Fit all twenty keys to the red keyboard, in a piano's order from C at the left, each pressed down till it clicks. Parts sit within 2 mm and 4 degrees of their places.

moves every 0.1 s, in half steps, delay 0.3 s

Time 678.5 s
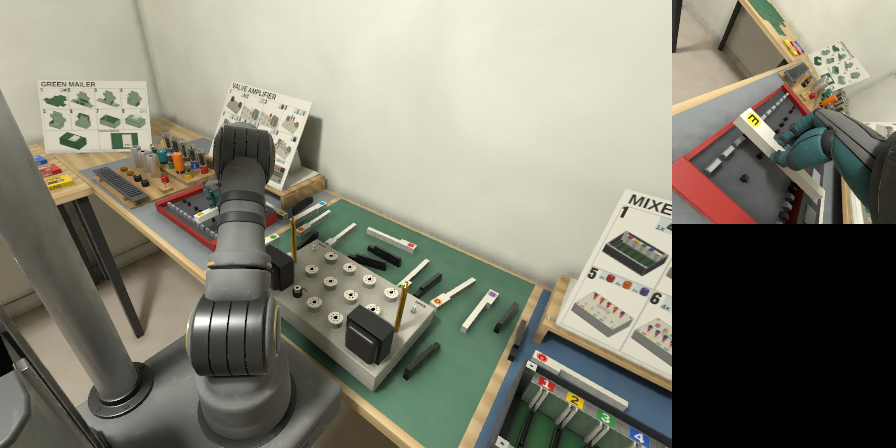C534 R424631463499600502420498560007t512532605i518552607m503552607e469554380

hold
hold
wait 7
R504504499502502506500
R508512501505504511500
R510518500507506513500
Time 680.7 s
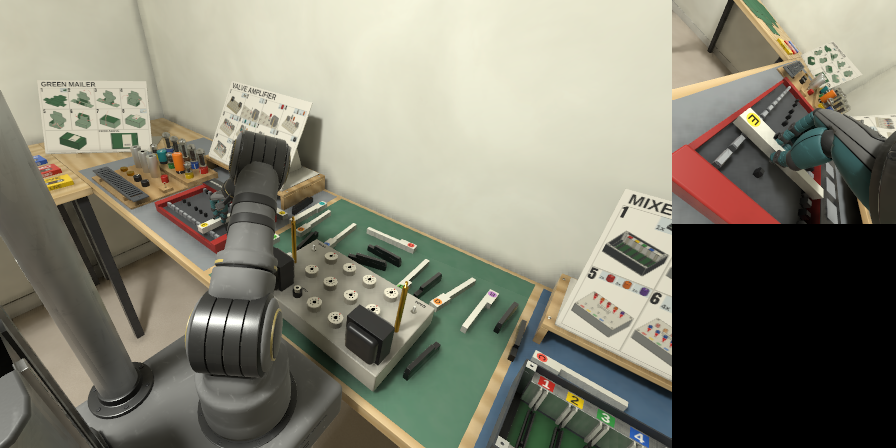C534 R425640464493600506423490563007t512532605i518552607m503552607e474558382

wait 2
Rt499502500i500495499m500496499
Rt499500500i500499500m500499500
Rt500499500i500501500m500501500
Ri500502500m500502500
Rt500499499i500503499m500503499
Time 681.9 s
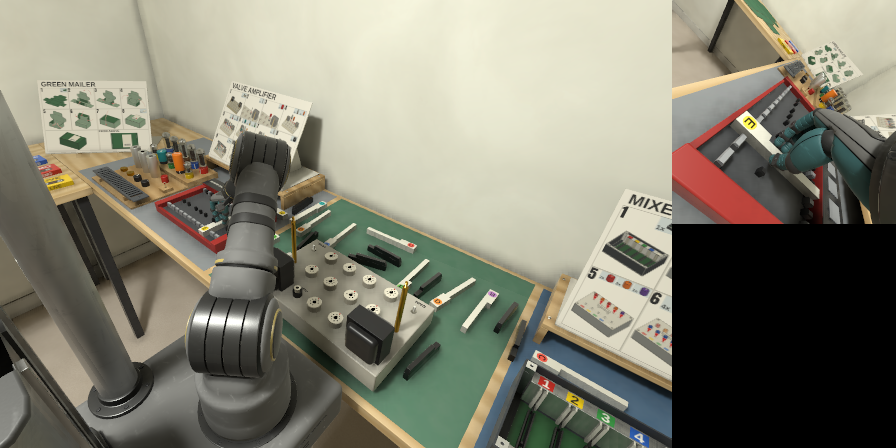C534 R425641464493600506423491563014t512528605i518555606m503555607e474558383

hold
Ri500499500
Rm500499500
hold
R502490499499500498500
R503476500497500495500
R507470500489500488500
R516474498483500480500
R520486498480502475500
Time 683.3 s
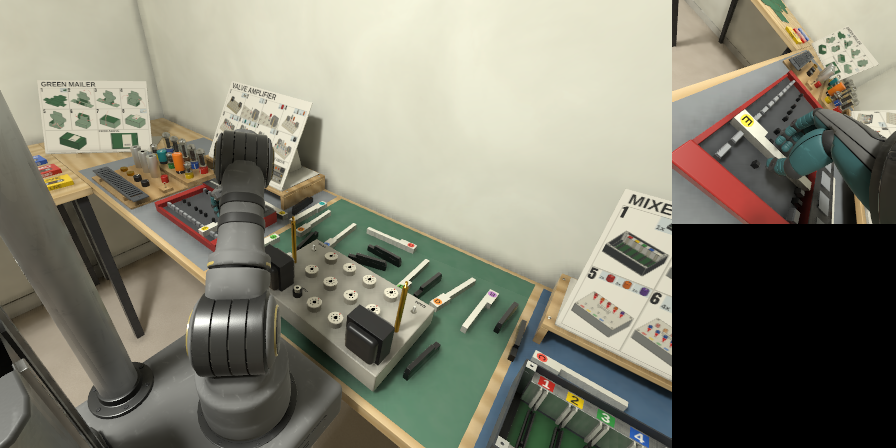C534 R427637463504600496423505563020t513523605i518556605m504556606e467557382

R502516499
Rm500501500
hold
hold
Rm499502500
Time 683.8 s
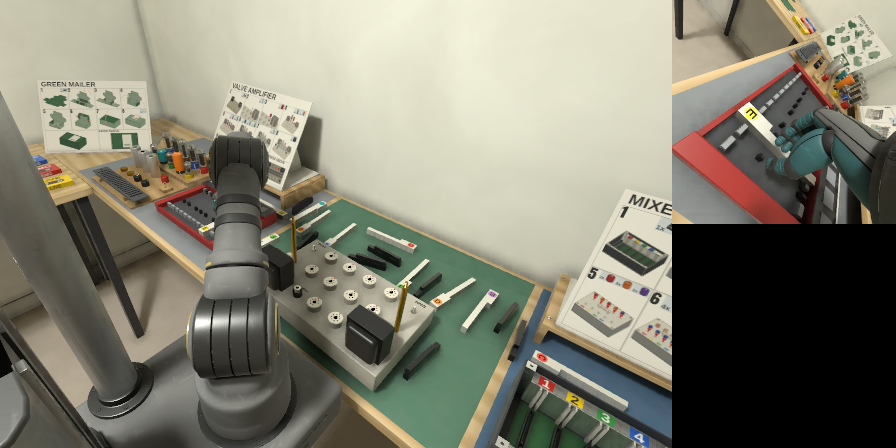C534 R428640463508599494423510563019t513523605i518555605m504554605e466559383

Ri500502501
hold
R503506498i500503501m500502501
R502498499500500500500i500504501m500502501
R504486499
R504472499
R522466499i501503501
R551470495i500499500m501499500
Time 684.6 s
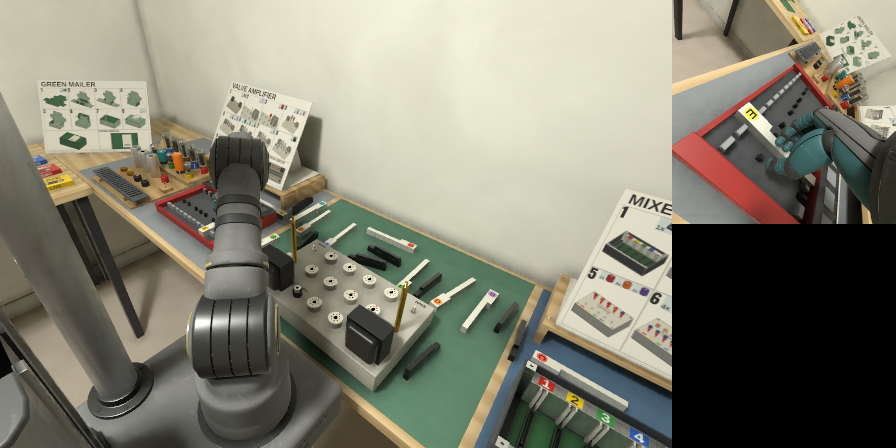C534 R428640463508600494423510563020t513523605i517555605m503556605e466560383

R593482492501502502500
R637492488
R670496484502502503500
R694498479502502503500
R704498472502502503500e593482472
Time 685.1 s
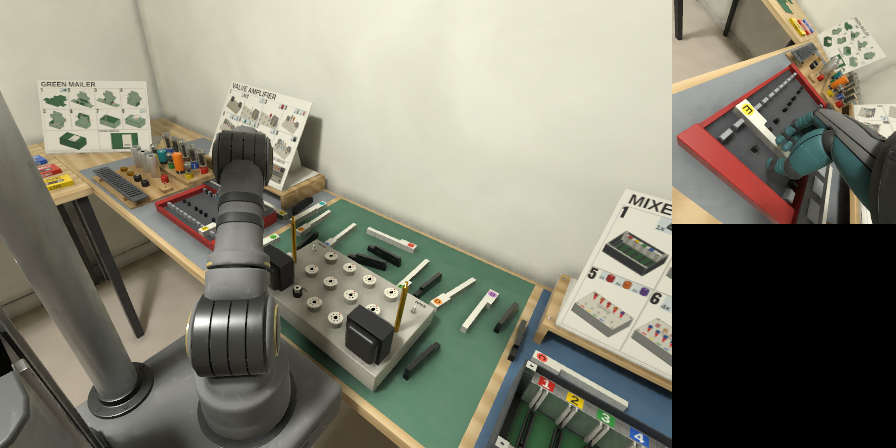C534 R434636463508600494423509563021t513523605i518557606m504557606e469556381

R706500465502502503500e589488470
R705498456502502503500e585492468
R702500449502502503500e584496467
R698498439502502503500
R696500431502502503500
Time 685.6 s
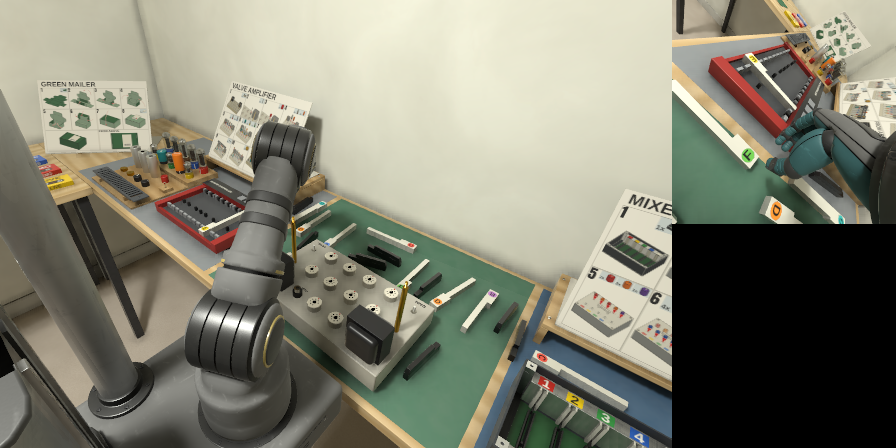C534 R468635459505600496424507564021t513523605i518557606m504556606e486552376

R691500420502502503500
R690500411502502503500
R685500401502502503500
R682500394502502503500
R676500391
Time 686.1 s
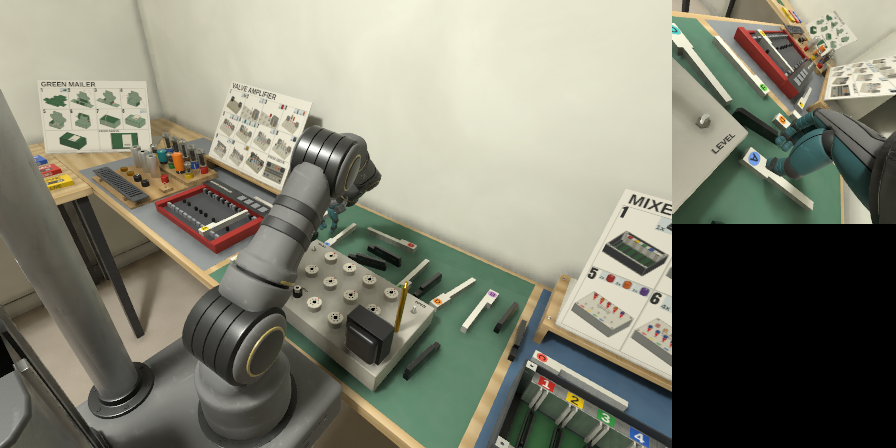C534 R506635448503600498425504566021t513523605i518557606m504556606e502551369

R669498389501502502500
R649500398501502502500
R619502415501502502500
R583510441
R549522465
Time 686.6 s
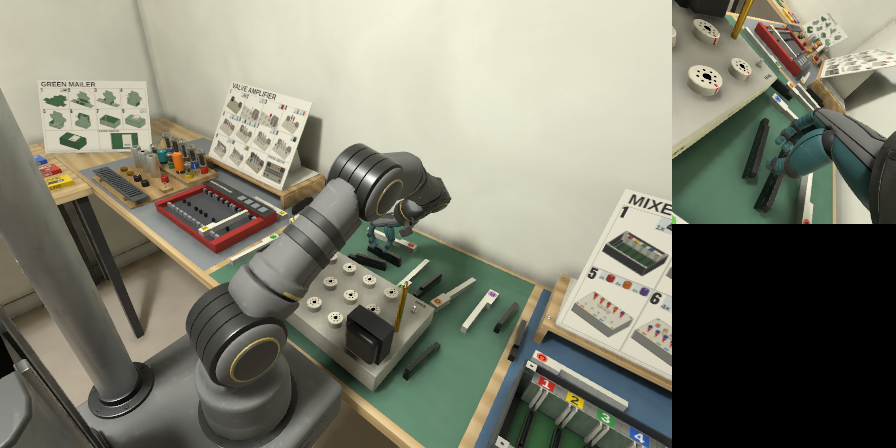C534 R540635429501600499425501566021t513523605i518557606m504556606e516555360

R524526483
hold
R503510498
hold
hold
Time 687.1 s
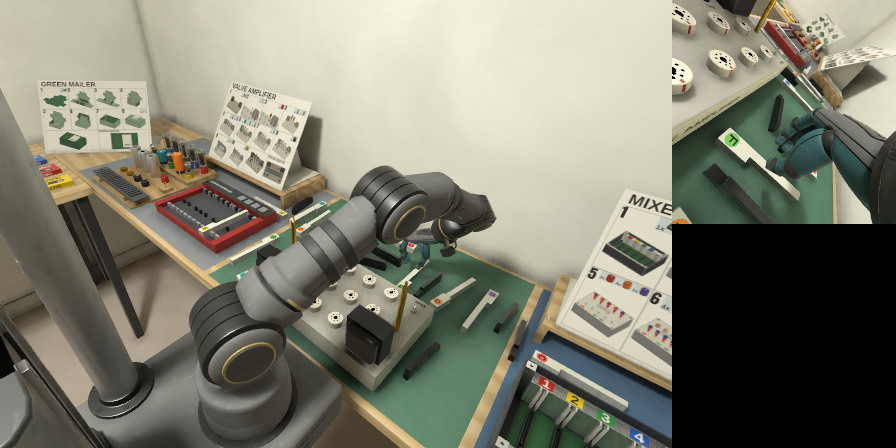C534 R557638417500600500426500567021t513523605i518557606m504556606e523561356

hold
hold
hold
hold
R498500501
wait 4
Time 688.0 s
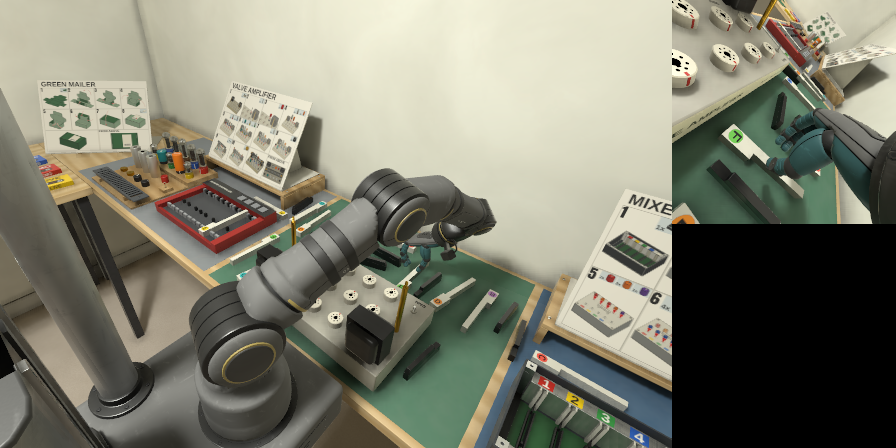C534 R557639417500600500426500567021t513523605i518557606m504556606e523561356

R500516500e500508510
R501532502500498500500
R502546503
R501548504
R501540502
R500528500
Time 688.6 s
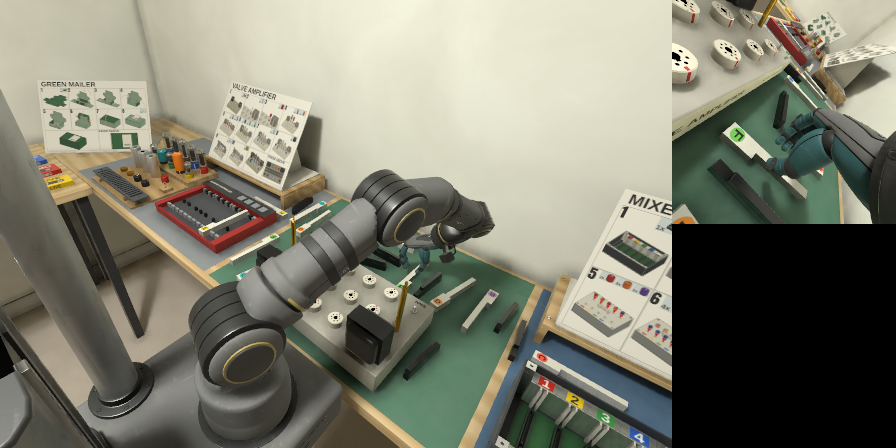C534 R557641417500600500426500567021t513523605i518557606m504556606e523562357

R500516500
hold
hold
hold
hold
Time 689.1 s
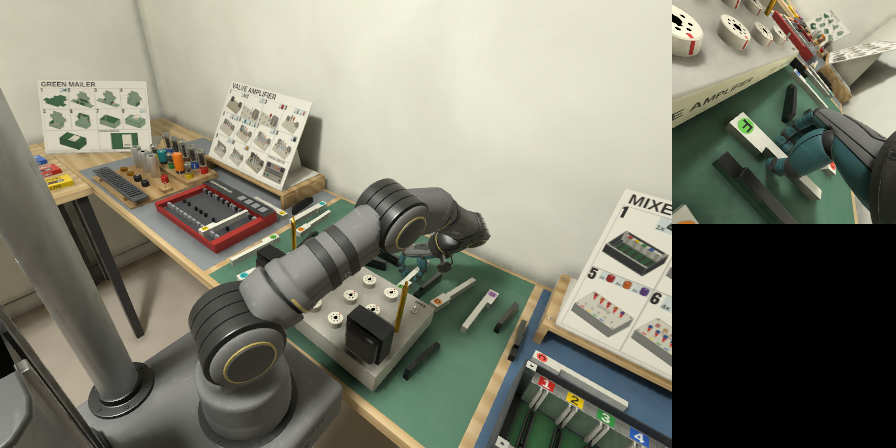C534 R557648418500600500425500566021t513523605i518557606m504556606e525566359

Rt501512499i501494500m500492500
hold
Ri500493500
Rt500507499i499493499m499494499
Rt500511498i499492499m499492498
Rt500516496i499491498
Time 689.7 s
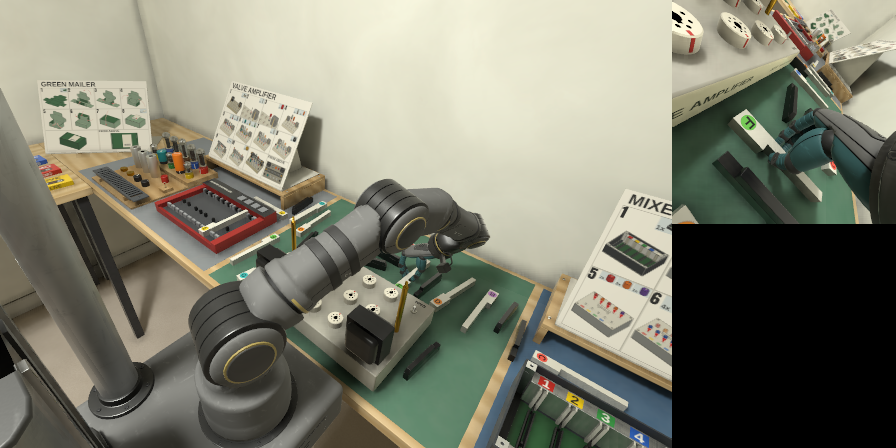C534 R557648418500600500425500566009t514530605i519553606m504551606e525566359

Rt501520494
Rt500520493m501494497
Rt500519493
hold
hold
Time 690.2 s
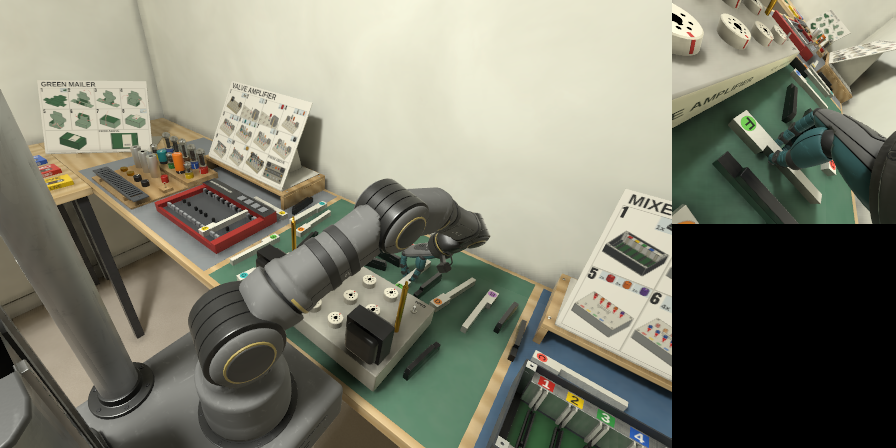C534 R557648418500600500425500566007t513531606i518551607m502550607e525566359

R500488500
R497470500
R490426503
R473384507
R438354520500498500500
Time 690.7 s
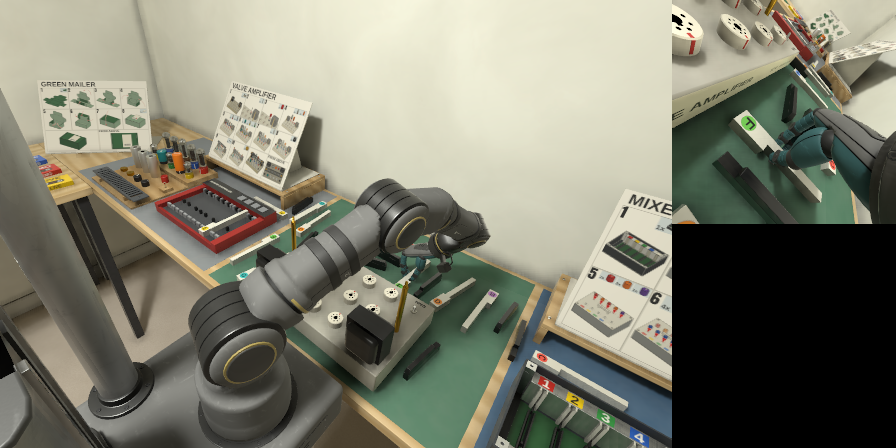C534 R557648418500600500425500566007t513531606i518552607m503551607e525566359

R400350532
R361380546500496500500
R333420556
R315460561498494501500
R309482563
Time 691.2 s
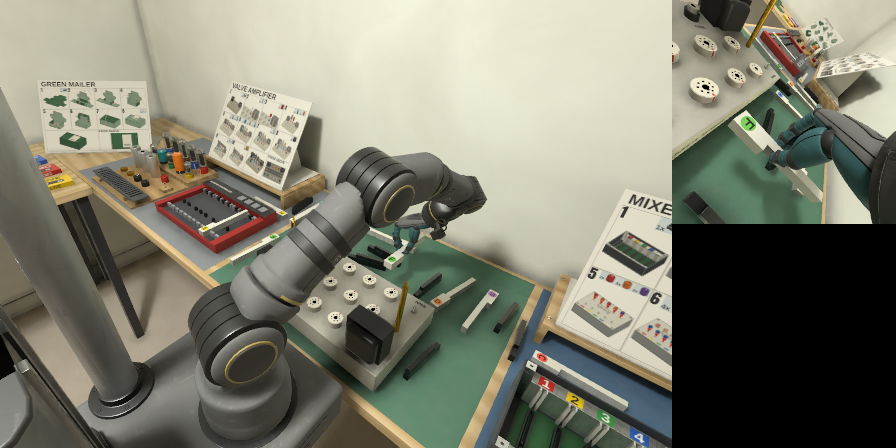C534 R548626421501600500425500566007t513532606i518552607m503551607e518553356

R306494566501494502500
R307498564501496502500
R307498564501496502500
R306498563500496500500
R305498564500494500500
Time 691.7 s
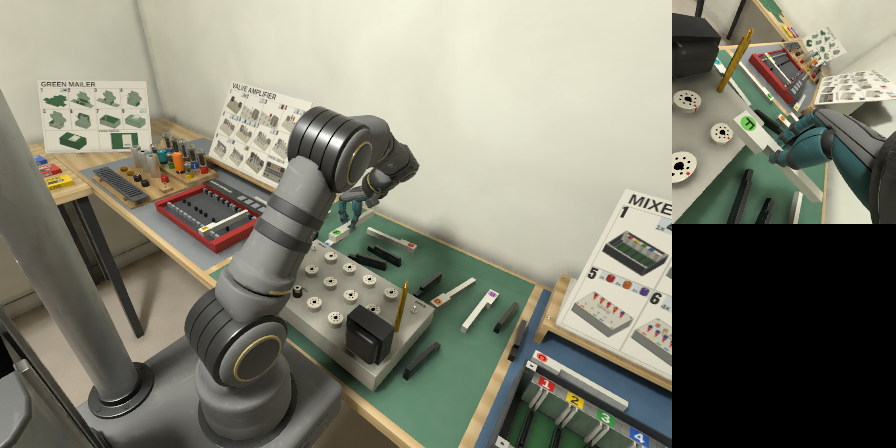C534 R513618433501600500423501564007t513532606i518552607m503551607e502541355

R305500564
R306498566501494502500
R307498564e435522554
R307498564501496502500
R311500562501496502500
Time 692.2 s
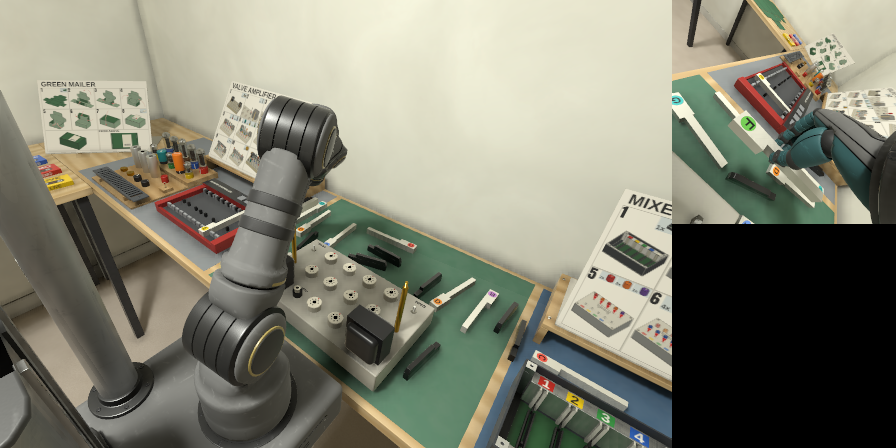C534 R479618444501600499421501561007t513532606i518552607m503551607e491539360

R324504557503496500500
R347516551
R386546537503498500500
R424576525
R461584514
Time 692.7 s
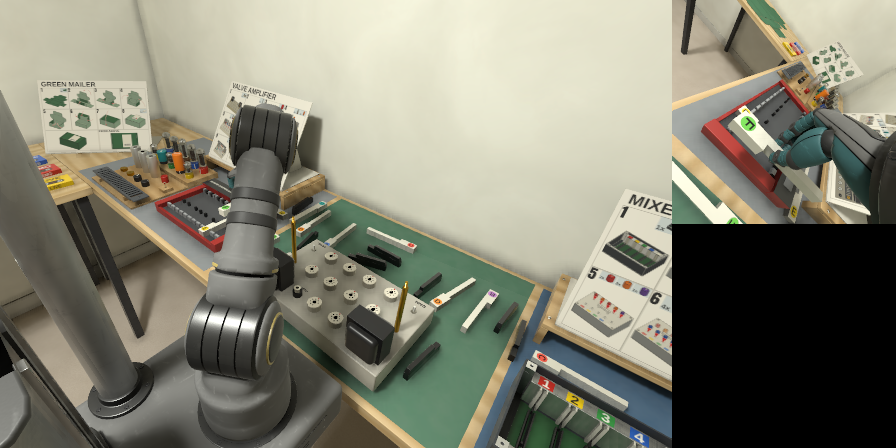C534 R440619458501600499419501559007t513532606i518552607m503551607e479545371

R483572507
R497544502
R500522500
hold
R502502499
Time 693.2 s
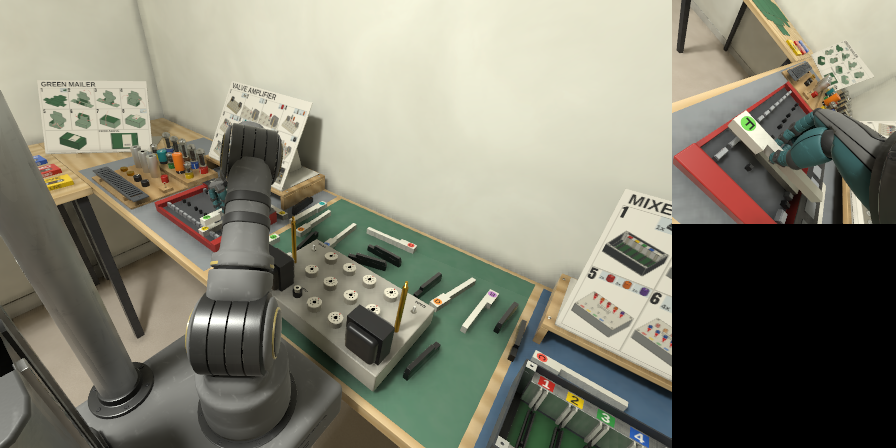C534 R427631462500600500419500558007t513532606i518552607m503551607e472554380

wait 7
R503498498
hold
hold
hold
R503506498500500503500
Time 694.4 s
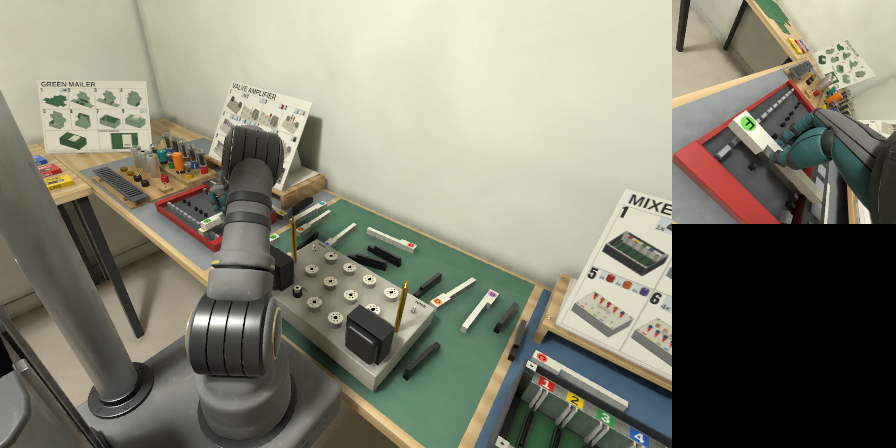C534 R427633462500600500419500558007t513532606i518552607m503551607e472555380

R505514497499502506500
R508524497500502507500
R506526498
R504526499
R502524499
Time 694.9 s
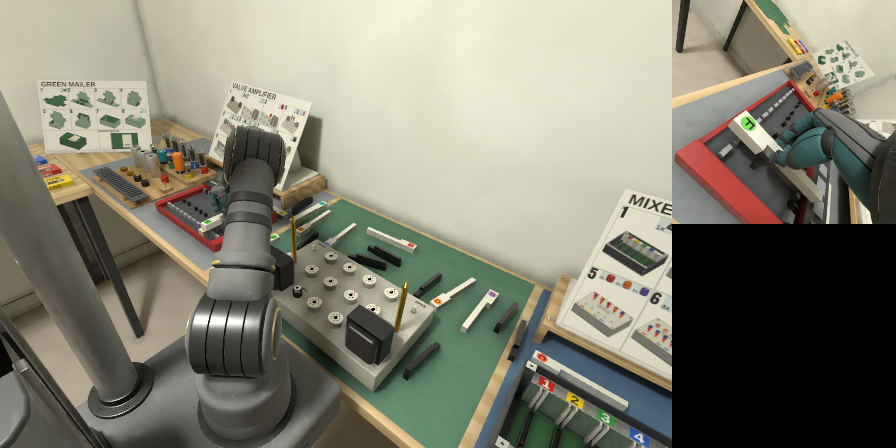C534 R427634462499600500419499558007t513532606i518552607m503551607e473555381

R502518499
R502512499
hold
hold
hold
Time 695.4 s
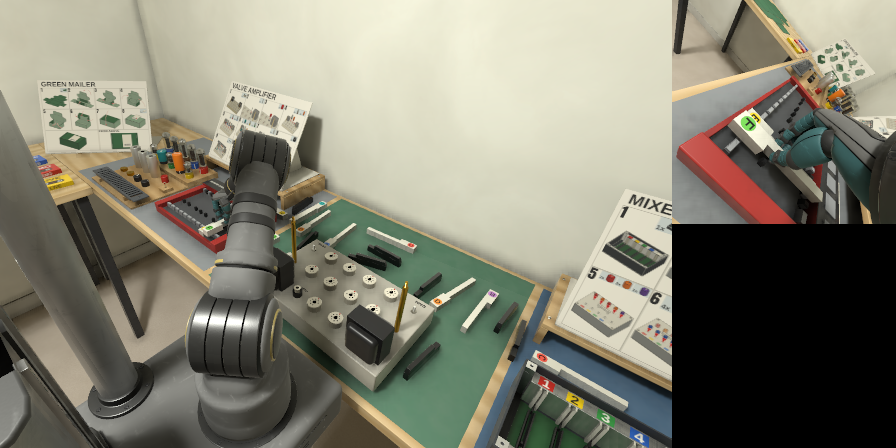C534 R427639462497600500419497559007t513532606i518552607m503551607e474558382

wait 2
Rt499502499i500495499m500496499
Rt500499500i500499500m500499500
Ri500501500m500501500
Rt500500499i500502500m500502500
Rt500499500i500503500m500503500
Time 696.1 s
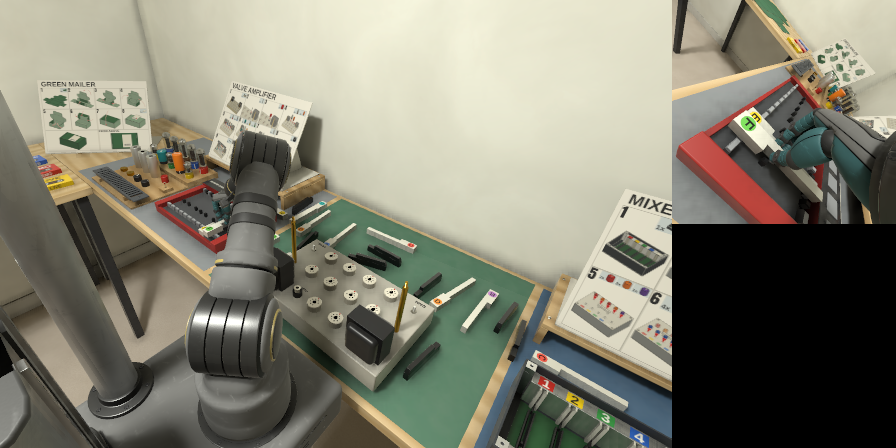C534 R427640462497600501419497559007t513532605i518552607m503551607e474558382

Rt500498500i500503500m500504500
Rt500492499i500506499m500508499
Rt500494499i500503499m501508499
Ri500501499m501504499
Ri500498499m501498499
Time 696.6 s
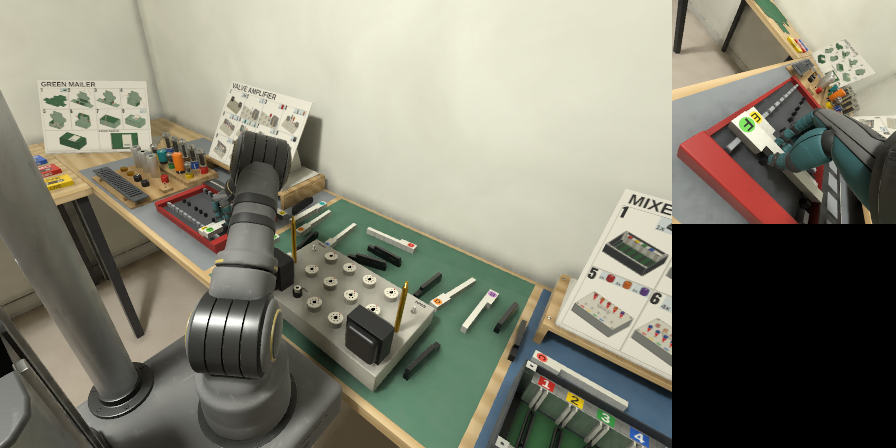C534 R427640462497600500419497559013t513528606i518555607m503553607e474558382

Rm500496500
Rt500501500
Rm500498500
hold
R502492499
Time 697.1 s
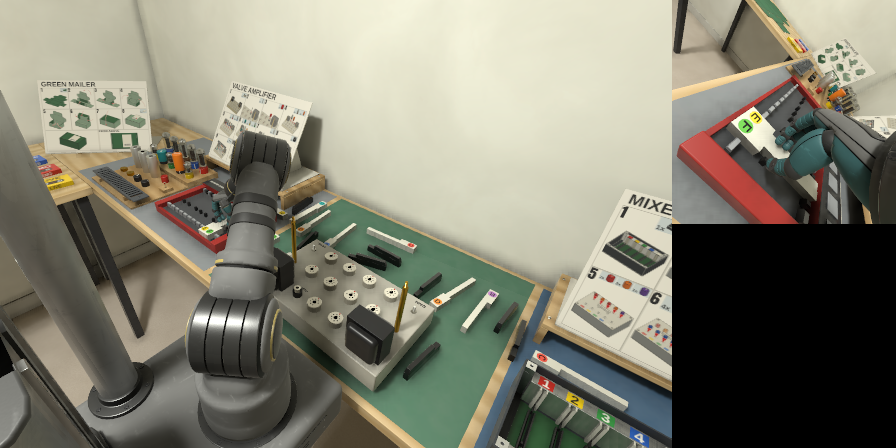C534 R427640462497600500419497559022t513522605i518556606m504558605e474558382

R502478499498502497500
R508472497494504492500
R515474497491508484500
R519486496489508481500
R519500496490508483500
R515512497
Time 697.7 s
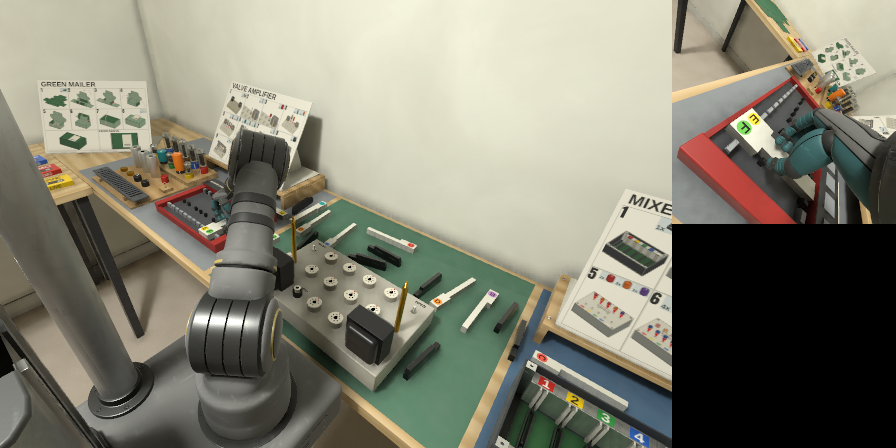C534 R427639462498600500420498559020t513523605i518556605m504556605e473557382

R509520499
R504524499
R502524499
R502518499
R503514498
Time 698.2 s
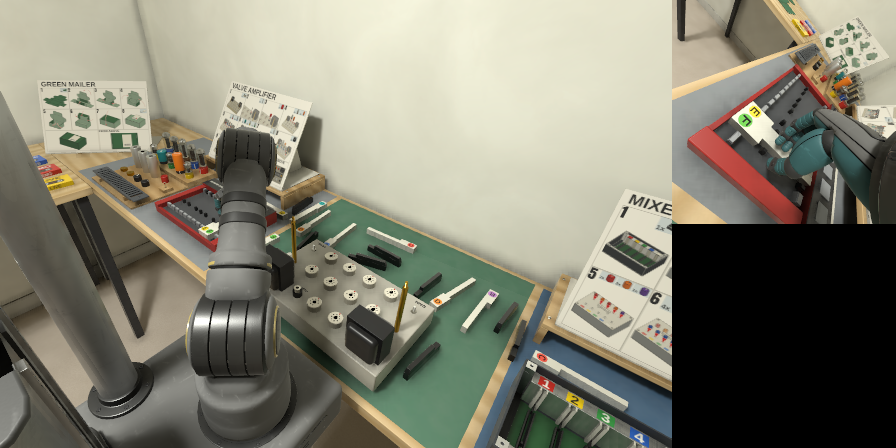C534 R431638461508600494423510563020t513523605i518556605m504556605e469556381

hold
hold
hold
R503502498t500499500i500502501m500502501
R502492499500500500500i500503501
